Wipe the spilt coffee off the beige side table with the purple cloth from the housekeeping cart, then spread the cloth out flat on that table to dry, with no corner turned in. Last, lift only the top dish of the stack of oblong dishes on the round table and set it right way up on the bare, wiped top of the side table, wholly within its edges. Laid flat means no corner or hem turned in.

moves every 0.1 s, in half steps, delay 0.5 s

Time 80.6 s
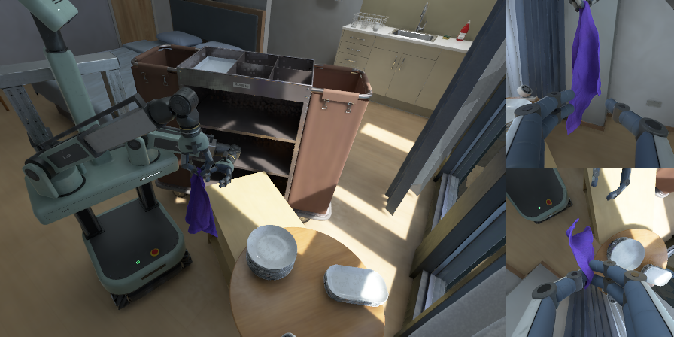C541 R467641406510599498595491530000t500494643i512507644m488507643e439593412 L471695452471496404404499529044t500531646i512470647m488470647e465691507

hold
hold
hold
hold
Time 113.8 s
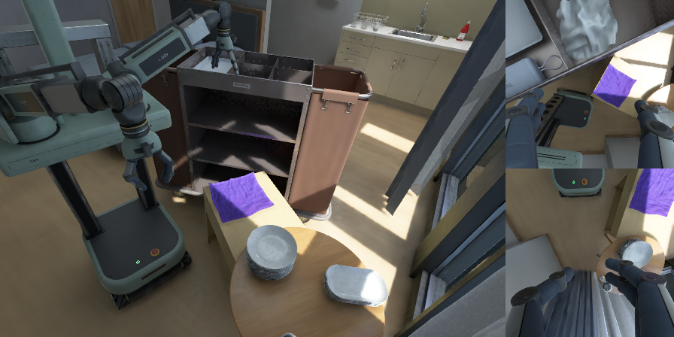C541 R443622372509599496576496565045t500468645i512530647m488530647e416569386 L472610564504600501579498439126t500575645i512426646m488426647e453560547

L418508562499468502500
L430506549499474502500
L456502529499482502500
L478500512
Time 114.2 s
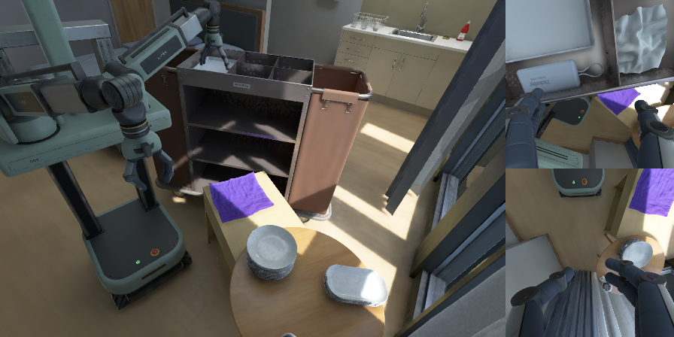C541 R443622373509599496576496565045t500468645i512530647m488530647e416569386 L455612581502600501593499462126t500575645i512426646m488426647e439561563

hold
hold
hold
hold
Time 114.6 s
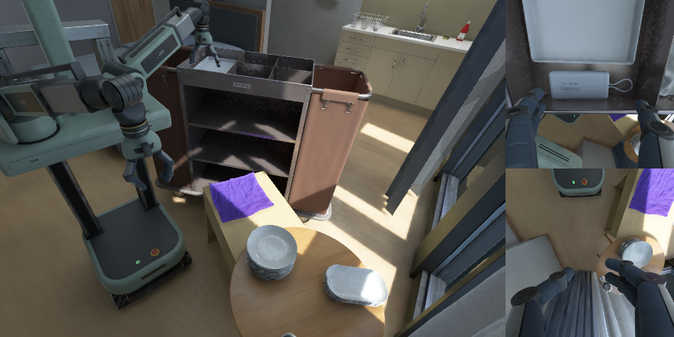C541 R443622373509599496576496565045t500468645i512530647m488530647e416569386 L443613591501600500598499478126t500575645i512426646m488426647e430562571

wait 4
Lt500509495i500491496m500491496
hold
hold
Li500496498m500496498
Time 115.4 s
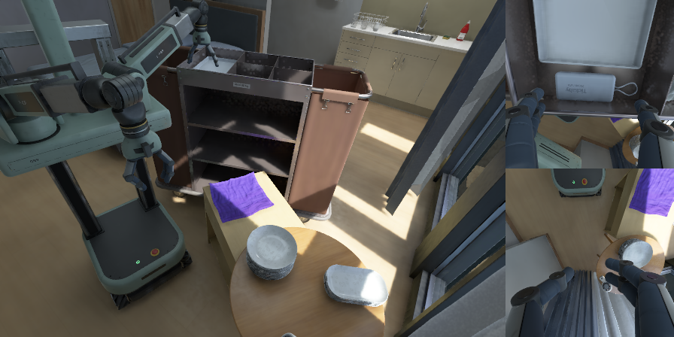C541 R443622373509599496576496565045t500468645i512530647m488530647e416569386 L442613591500600500598500480126t500575645i512426646m488426647e430562572

hold
hold
hold
hold
hold
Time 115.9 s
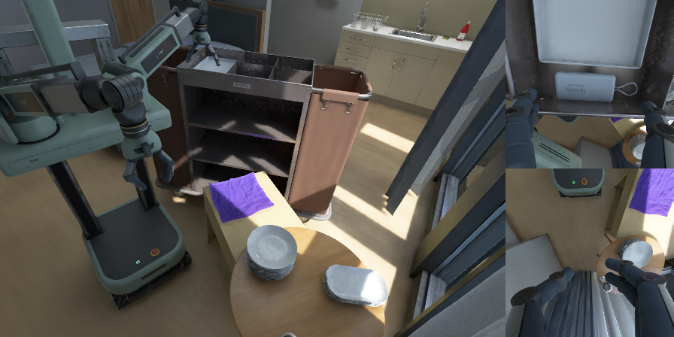C541 R443622373509599496576496565045t500468645i512530647m488530647e416569386 L442613591500600500598500480126t500584641i512417643m488417643e430562572

L495518503504498501500
L491540508508494500500
L489560509512492501500
L487566509512492501500
L492560506
L495550503
L498532499
hold
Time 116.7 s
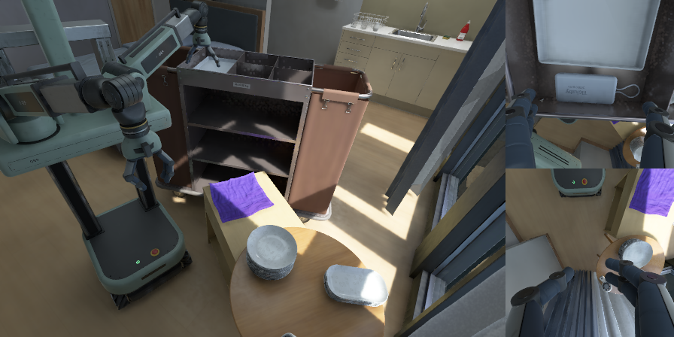C541 R443622373509599496576496565045t500468645i512530647m488530647e416569386 L441618592500600502598501482126t500584640i512417642m488417642e429567571

hold
hold
hold
L498500499
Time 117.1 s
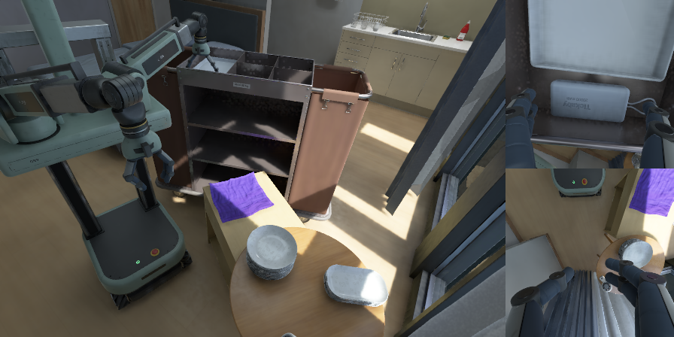C541 R443622373509599496576496565045t500468645i512530647m488530647e416569386 L440628593499600507599502484126t500584640i512417642m488417642e428575569

L498504499
L499508498
L501508498
L501508498
L501510498
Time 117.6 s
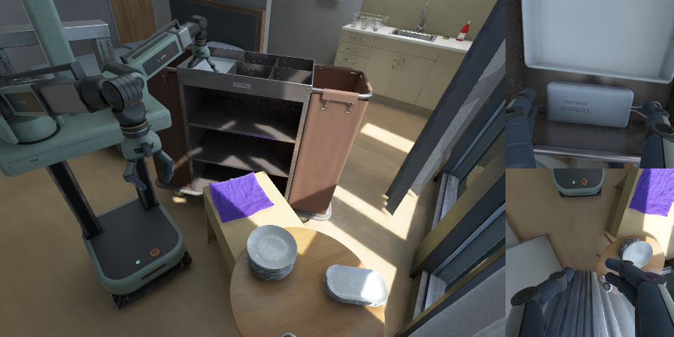C541 R443622373509599496576496565045t500468645i512530647m488530647e416569386 L440629593499600507599502484126t500584640i512417642m488417642e428576569

L499510498
L499510498
L499510498
L501510498
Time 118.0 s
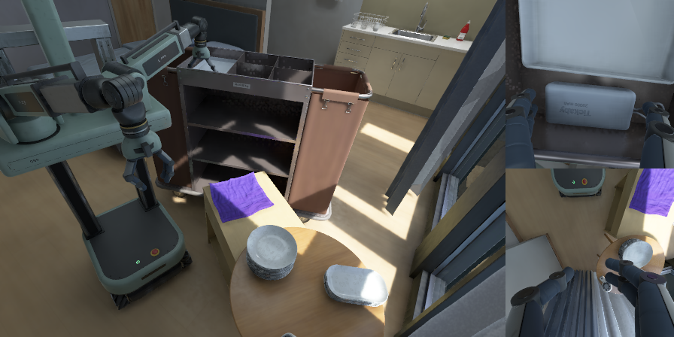C541 R443622373509599496576496565045t500468645i512530647m488530647e416569386 L440631593499600507599502484126t500584640i512417642m488417642e428577569

L501508498
hold
hold
hold
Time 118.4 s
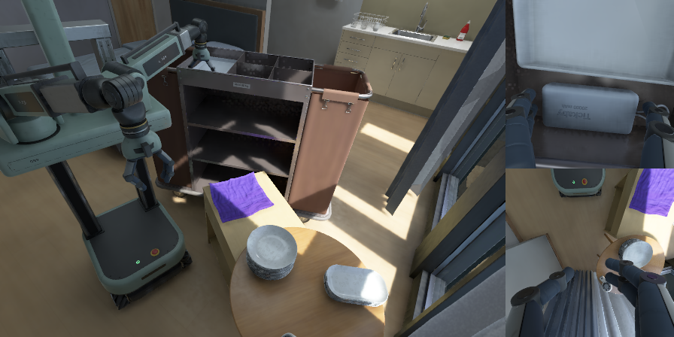C541 R443622373509599496576496565045t500468645i512530647m488530647e416569386 L440633593499600507599502484126t500584640i512417642m488417642e427579569

L499500498t500490504i500514504m500514504
L498504499t500486505
hold
L501502498t500495503i500504502m500504502
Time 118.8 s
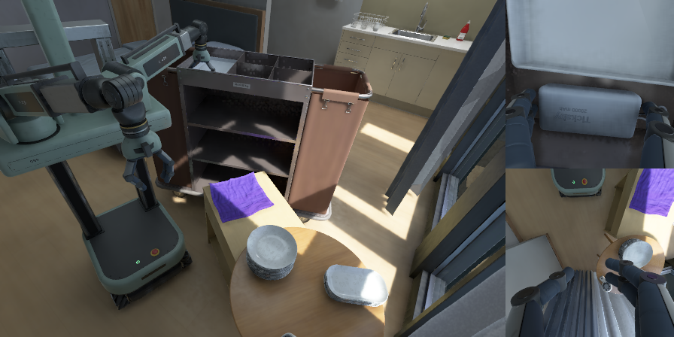C541 R443622373509599496576496565045t500468645i512530647m488530647e416569386 L440634593499600507599502484126t500584640i512417642m488417642e427580569

Lt500484507i500512505m500513505
Lt500470508i500524506m500524506
Lt500458508i500533506m500534507
hold
Lt500459506i500533505m500533506
hold
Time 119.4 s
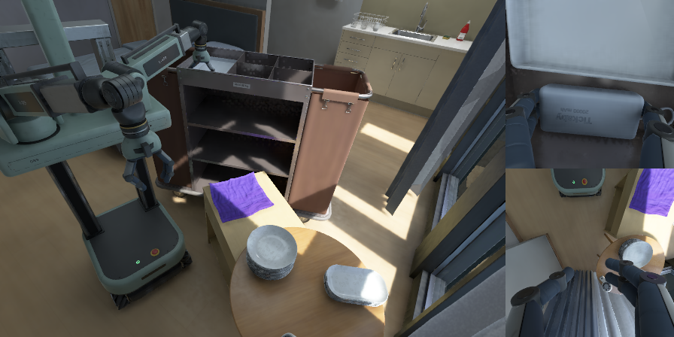C541 R443622372509599496576496565045t500468645i512530647m488530647e416569386 L440635593499600507599502484126t500578644i512426645m488425645e427580569

Lt500459506
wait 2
L498500499
L499496502
L499490502
L499486502
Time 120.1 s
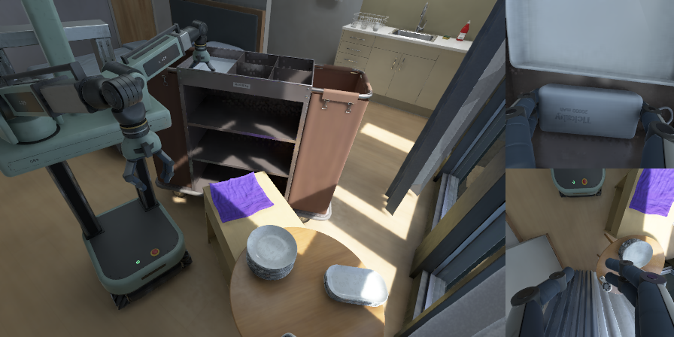C541 R443622372509599496576496565045t500468645i512530647m488530647e416569386 L440635593500600507599502484126t500574644i512427645m488426645e427580569

L499484502
L500482500
L501482502
L501480502
L500482500
hold
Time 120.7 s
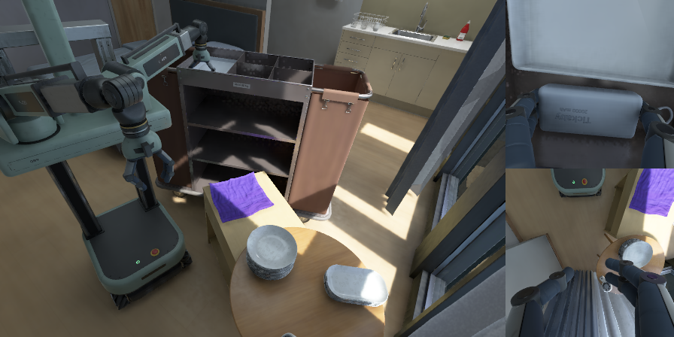C541 R443622373509599495576496565045t500468645i512530647m488530647e416569386 L440634594499600507599502484126t500574644i512427645m488426645e427579569

L499492498
hold
hold
R479496488 L499470498508500494500
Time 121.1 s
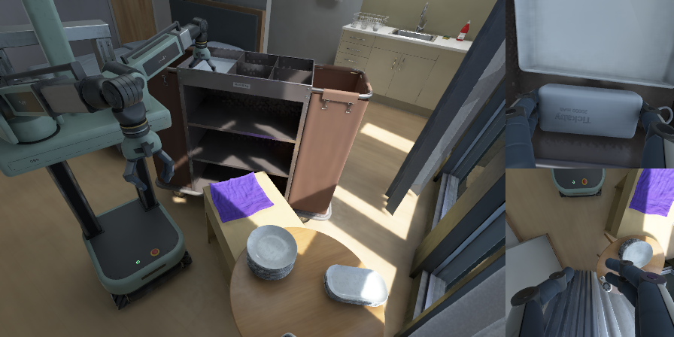C541 R443622373509599495576496565045t500468645i512530647m488530647e416569386 L440631595499600507599502484126t500574644i512427645m488426645e428577570

R457492475498500499500 L498444499518500488500
R427488458 L498412499525500484500
R405484448498500501500 L501396498523500484500
R392482442 L519398485513510491500
R390480442497500503500 L543412466500520500500
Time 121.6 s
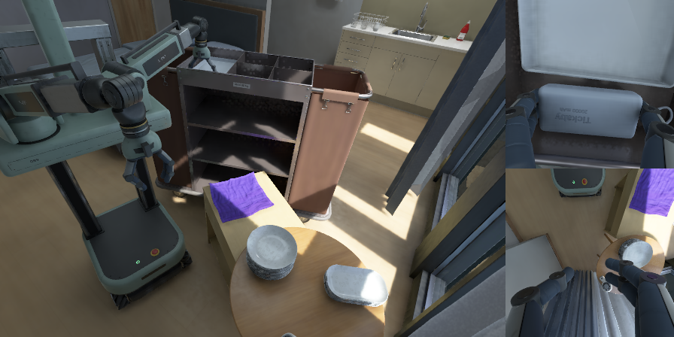C541 R443622372509599495575496565045t500468645i512530647m488530647e416569386 L440630595500600508599502484126t500574644i512427645m488426645e428576570

R405482448 L572442444490536507500
R425486458 L592468424487546511500
R453492474 L604488413487554511500
R479496486 L608494406491556508500
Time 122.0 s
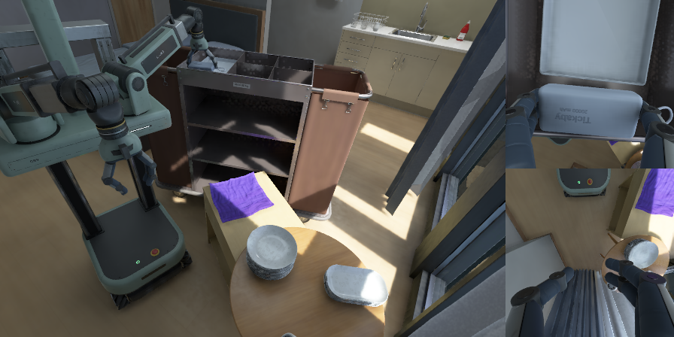C541 R428620365509599494576497565045t500468645i512530647m488530647e403567381 L441615595508598520598495483126t500574644i512427645m488426645e424565563

L608498406495556505500
L606498403498556501500
L601502400498556501500
L595504394498556501500
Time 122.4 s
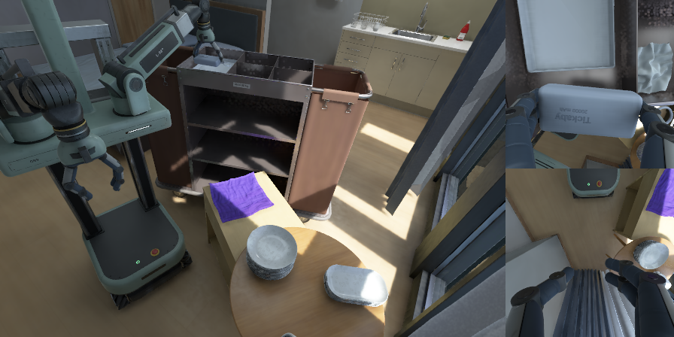C541 R414617357508599493576498566045t500468645i512530647m488530647e391565376 L455608584507599513592499460126t500574644i512427645m488426645e436559559

L588508388498556501500
L583510384498556501500
L576516380499556502500
L568520376499556502500
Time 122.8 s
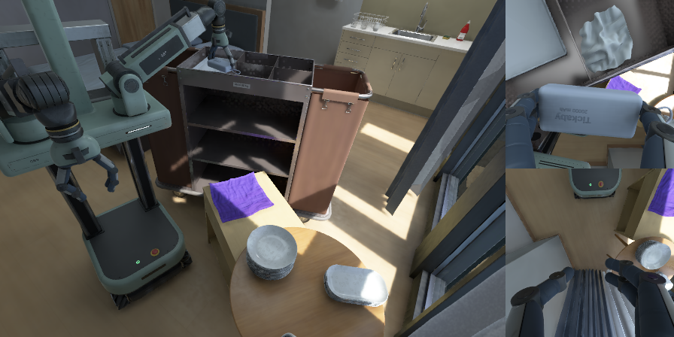C541 R414617357508599493576498566045t500468645i512530647m488530647e391565376 L473608567507599508573500432126t500574644i512427645m488426645e451558549

L561522374499556504500
L555524372499556504500
L553524372499554504500t500459506m500535506
L552526369499554504500
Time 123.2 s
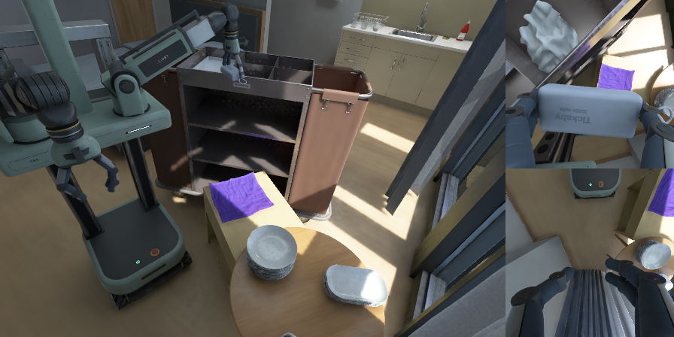C541 R414617357508599493576499566045t500468645i512530647m488530647e391565376 L488610548508600505547500412126t500574644i512427645m488426645e463560535

L548526368499554502500
L542530366499554502500
L532532366499554502500
L526534366499552502500
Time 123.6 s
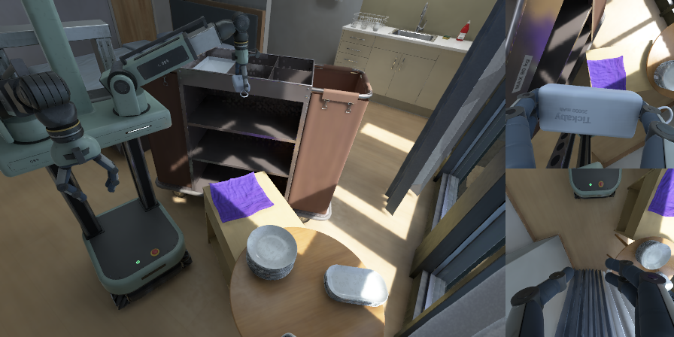C541 R414617357508599493576499566045t500468645i512530647m488530647e391565376 L499615527507600502516501401126t500574644i512427645m488426645e472564519

L515536365499550502500
L508536363499550502500
L497538364498548499500
L491540364498546499500
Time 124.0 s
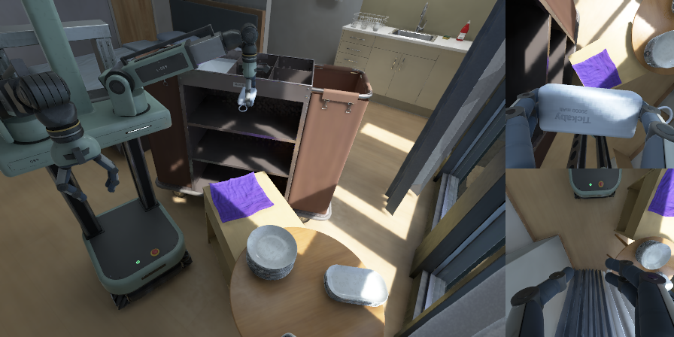C541 R414617357508599493576499566045t500468645i512530647m488530647e391565376 L506621504505600501484502401126t500574644i512427645m488426645e479568502

L482542366498546499500
L478542367498544499500
L471544367499544498500
L471544369497544497500
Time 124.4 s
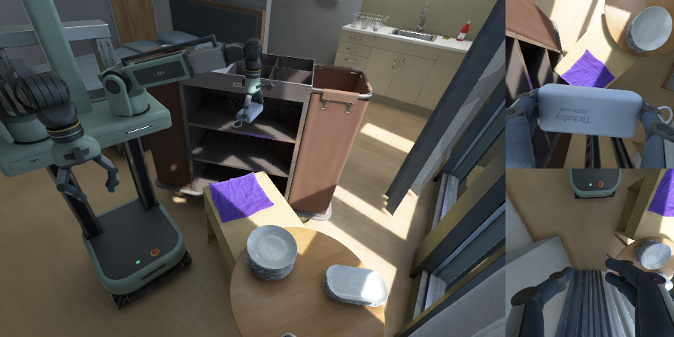C541 R414617357508599493576499566045t500468645i512530647m488530647e391565376 L509628481504600500455502411126t500574644i512427645m488426645e482574484

L470544373497542497500
L472540378498540499500
L477534398498534499500
L483524422498526499500
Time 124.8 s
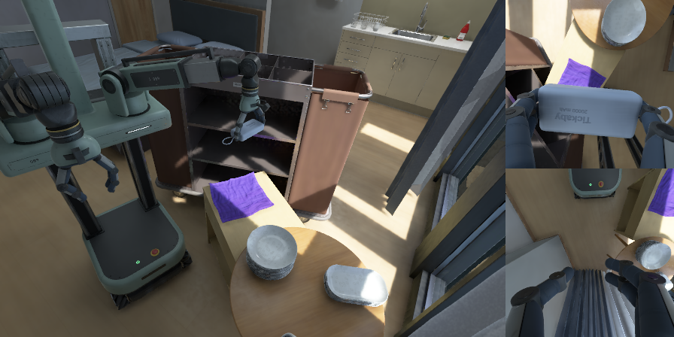C541 R414617357508599493576499566045t500468645i512530647m488530647e391565376 L505636458504600498433501426126t500574644i512427645m488426645e479580466

L488512455
L493502479500506500500
L497496495500502500500
L500496500
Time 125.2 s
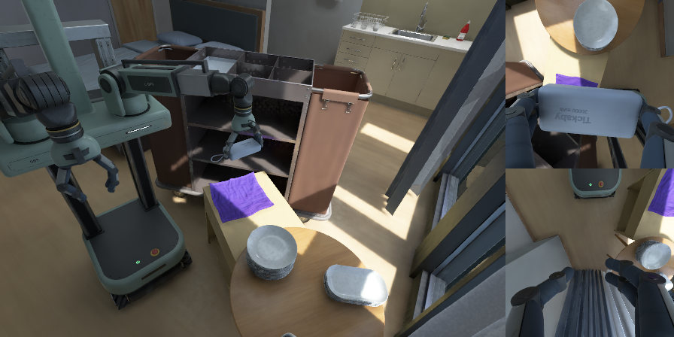C541 R414617357508599493576499566045t500468645i512530647m488530647e391565376 L501644437505600496417502444126t500574644i512427645m488426645e475587450

hold
hold
hold
hold
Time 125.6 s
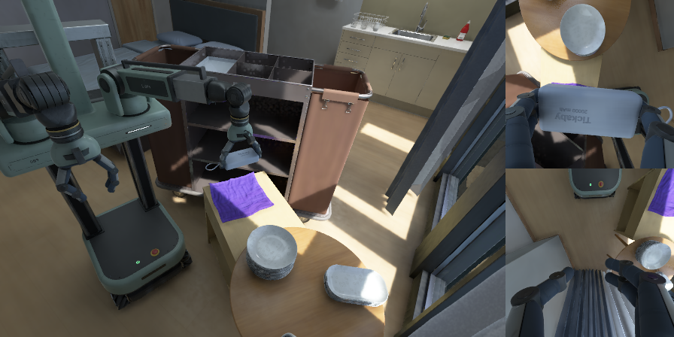C541 R414617357508599493576498566045t500468645i512530647m488530647e391565376 L499646431505600495414502449126t500574644i512427645m488426645e474588446

L497496503
hold
hold
L500496500
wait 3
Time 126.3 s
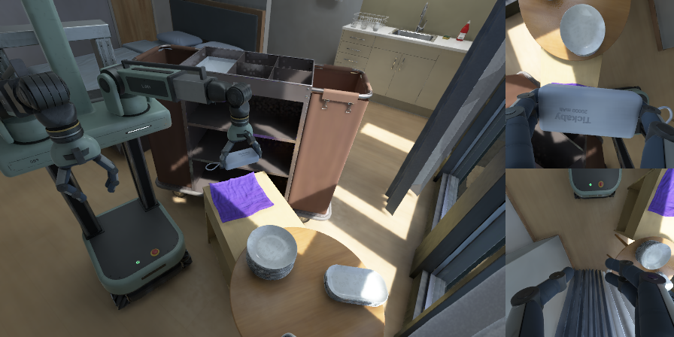C541 R414617357508599493576498566045t500468645i512530647m488530647e391565376 L499646431505600495414501449126t500574644i512427645m488426645e474588446

R498500499
R498504499 L498502499
R498512499e499514502 L498510499e500510500
R498520499e499522502 L498518499e500520500
R500530500e502532501 L500526500e500528500
R500536500e499538502 L500534500e500536500
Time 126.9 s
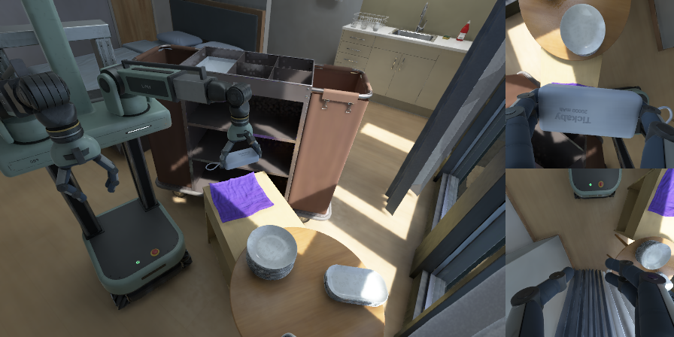C541 R414617357508599493576498566045t500468645i512530647m488530647e391565376 L499646432505600495414501449126t500574644i512427645m488426645e475588446

R500544500e499546502 L500542500e500544500
R498554501e499556502 L498552501e500554500
R498560499e499560502 L498556499e500558500
R498566499e499566502 L498562499e500562500
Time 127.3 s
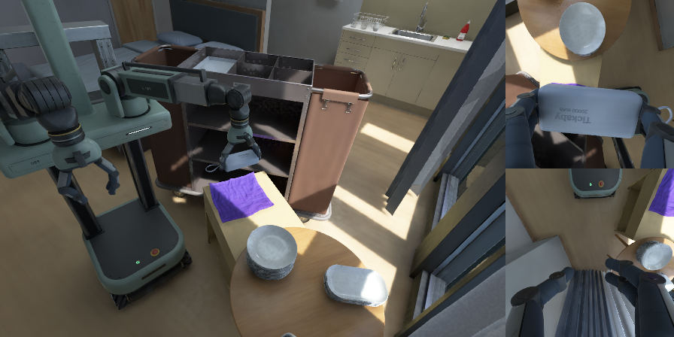C541 R414621357508599493576499566045t500468645i512530647m488530647e391569376 L499649431505600495414501449126t500574644i512427645m488426645e474592446

R500564500e499564502 L500562500e500562500
R500560500e499560502 L500558500e500560500
R498558499e499558502 L500556500e500558500
R498556499e499558502 L498552499e500556500
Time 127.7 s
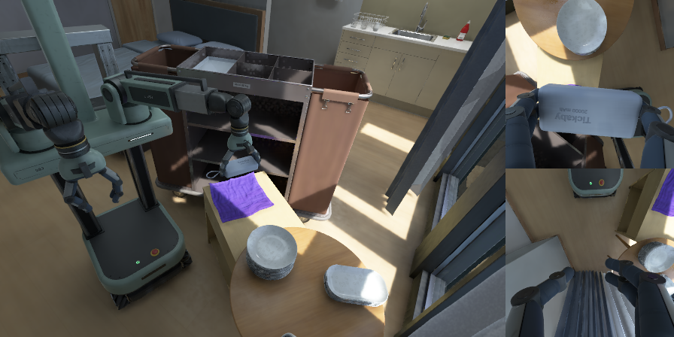C541 R414630357508599493576499566045t500468645i512530647m488530647e391578376 L499658432505600495414501449126t500574644i512427645m488426645e474600446

R498558499e499560502 L498554499e500556500
R500556500e499558502 L498554499e500556500
R499556502e499558502 L500554500e500556500
R498556499e499558502 L500554500e500556500
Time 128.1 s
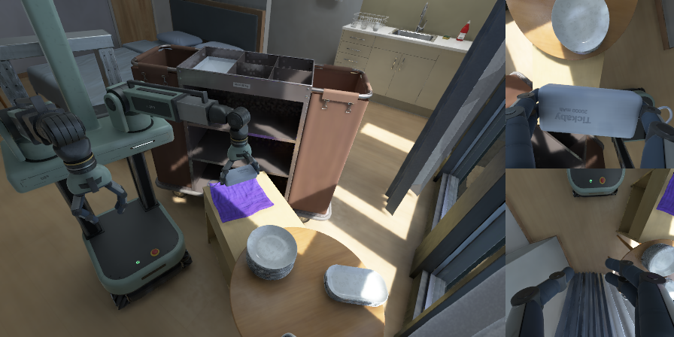C541 R414639357508599493576499566045t500468645i512530647m488530647e391586376 L499668432505600495414501449126t500574644i512427645m488426645e474609446

R498556499e499558502 L500554500e500556500
R498558499e500558500 L498554501e498558501
R500554500e499556502 L498552501e500554500
R500554500e499556502 L498552499e500554500
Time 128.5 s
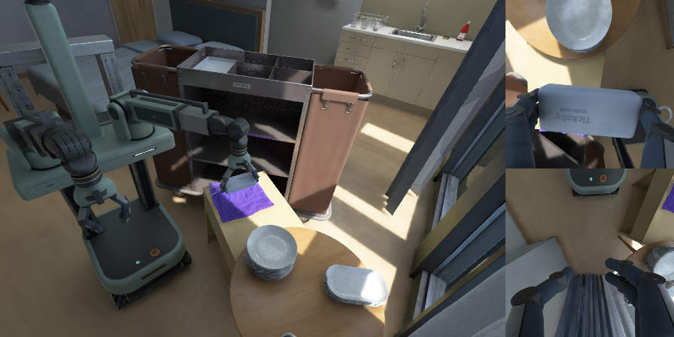C541 R414651357508599493576499565045t500468645i512530647m488530647e391598376 L499679431505600495414501449126t500574644i512427645m488426645e474621446

R500556500e499558502 L500554500e500556500
R498554499e499556502 L500552500e501554498
R498556499e499558502 L500552500e500554500
R498556499e499556502 L500552500e500554500
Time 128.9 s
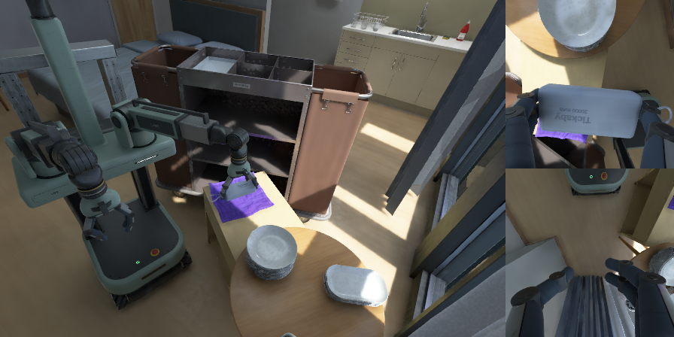C541 R414661357508599493576499566045t500468645i512530647m488530647e391608376 L499689432505600495414501449126t500574644i512427645m488426645e474631446

R498554499e499554502 L498550499e500552500
R500550500e499552502 L498548499e500550500
R500550500e499552502 L498548499e500550500
R500552500e499554502 L500550500e500554500
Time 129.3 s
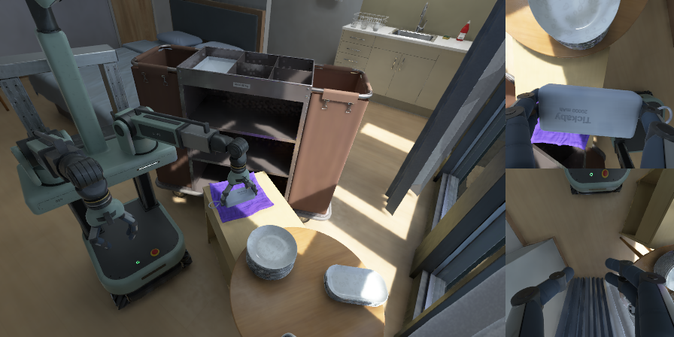C541 R414670357508599493576499566045t500468645i512530647m488530647e391618376 L499699432505600495414501449126t500574644i512427645m488426645e474641446

R498556501e499558502 L500554500e500556500
R498556499e499558502 L500554500e500556500
R498556499e499558502 L500554500e500556500
R500556500e500558500 L500554500e500556500
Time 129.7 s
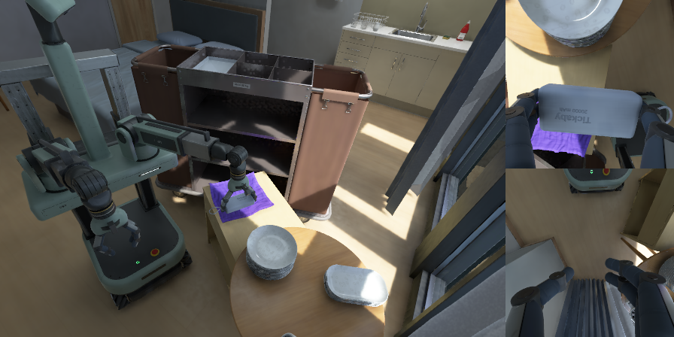C541 R414680357508599493576499565045t500468645i512530647m488530647e391627376 L499708432505600495414501449126t500574644i512427645m488426645e474650446

R500556500e499556502 L498552499e500554500
R500554500e499556502 L498550499e498554499
R500554500e499556502 L498552499e498554499
R498556499e499556502 L500554500e500556500
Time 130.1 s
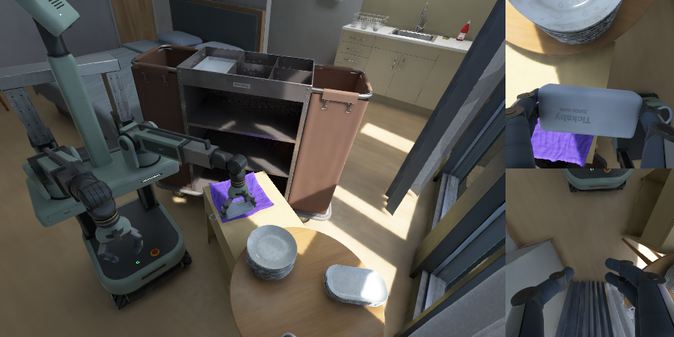C541 R414689357508599493576499566045t500468645i512530647m488530647e391637376 L499718431505600495414501449126t500574644i512427645m488426645e474660446

R498554499e499556502 L500552500e500554500
R498550499e499554502 L500548500e500552500
R500546500e500548500 L499542502e500546500
R500538500e500542500 L499536502e500540500
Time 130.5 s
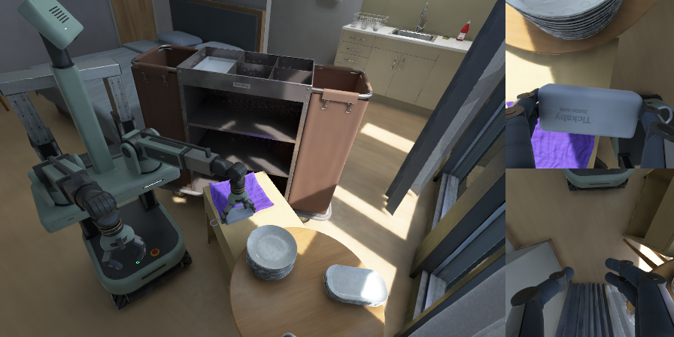C541 R414699357508599493576499566045t500468645i512530647m488530647e391647376 L499728431505600495414501449126t500574644i512427645m488426645e474670446

R500532500 L500528500
R500522500e499524502 L498520499e501522498
R500514500 L498512499
L498506499
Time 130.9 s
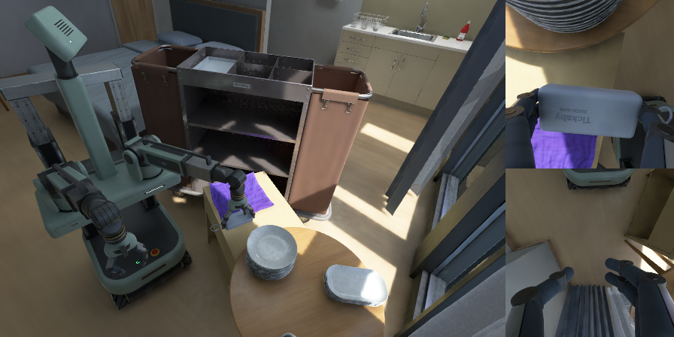C541 R414708357508599493576499566045t500468645i512530647m488530647e391656376 L499737431505600495414501449126t500574644i512427645m488426645e474679446

hold
R498500499
hold
hold
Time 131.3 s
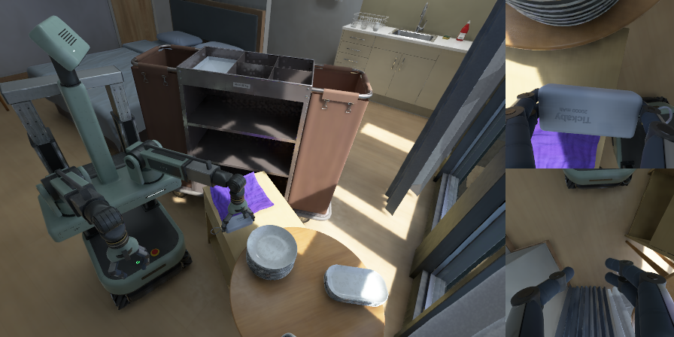C541 R414713357508599493576498566045t500468645i512530647m488530647e391661376 L499741432505600495414501449126t500574644i512427645m488426645e474684446

L500516500
L498536501
L498556501
L496562501
L498556499
L498544499
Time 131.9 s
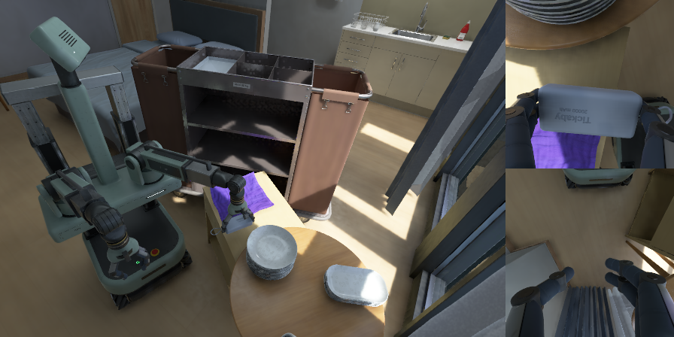C541 R414713357508599493576498566045t500468645i512530647m488530647e391661376 L499742431505600495414501449126t500574644i512427645m488426645e474684446

L498530499
L498518501
hold
L500500500
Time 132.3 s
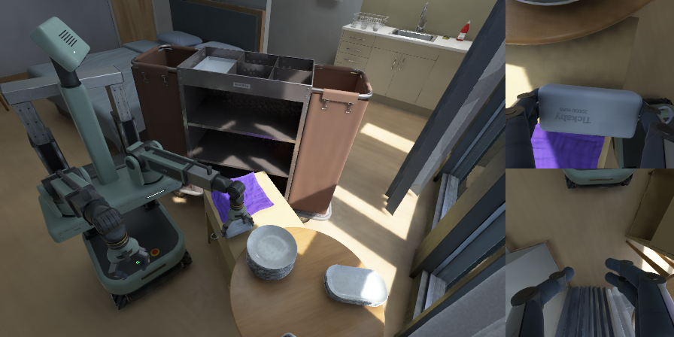C541 R414713357508599493576498566045t500468645i512530647m488530647e391661376 L499753432505600495414501449126t500574644i512427645m488426645e474693446

hold
hold
hold
hold
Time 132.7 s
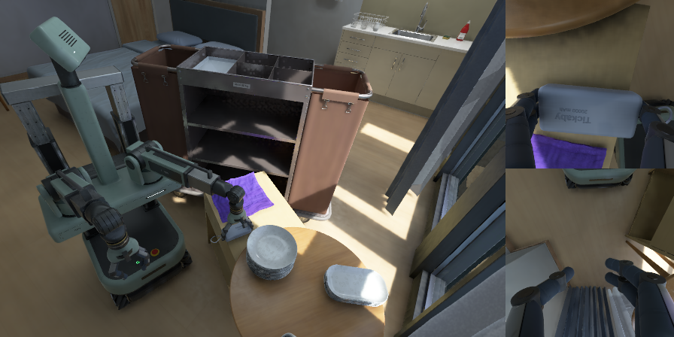C541 R414713357508599493576498566045t500468645i512530647m488530647e391661376 L499757432505600495414501449126t500574644i512427645m488426645e474697446

L500498500
L500500500
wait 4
L498498499
L498500499
